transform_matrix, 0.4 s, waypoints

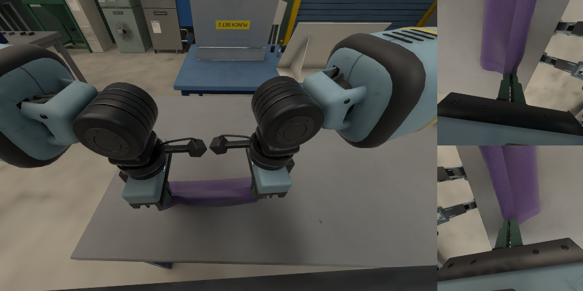R 365 -97 143, -1 -1 -100, 100 1 -1, 4. L 360 105 143, 1 0 -100, -100 0 -1, 4. Base. Head -3 48. Camera 205 -4 473, 67 -3 -74, -5 -100 0
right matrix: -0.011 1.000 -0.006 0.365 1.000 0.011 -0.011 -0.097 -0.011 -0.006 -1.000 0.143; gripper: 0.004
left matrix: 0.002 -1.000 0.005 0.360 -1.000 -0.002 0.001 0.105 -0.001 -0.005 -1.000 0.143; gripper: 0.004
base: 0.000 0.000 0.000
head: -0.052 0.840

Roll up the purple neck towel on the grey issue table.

right matrix: -0.011 1.000 -0.007 0.348 1.000 0.011 -0.012 -0.097 -0.012 -0.007 -1.000 0.124; gripper: 0.000
left matrix: 0.003 -1.000 0.004 0.343 -1.000 -0.002 0.003 0.106 -0.003 -0.004 -1.000 0.124; gripper: 0.000
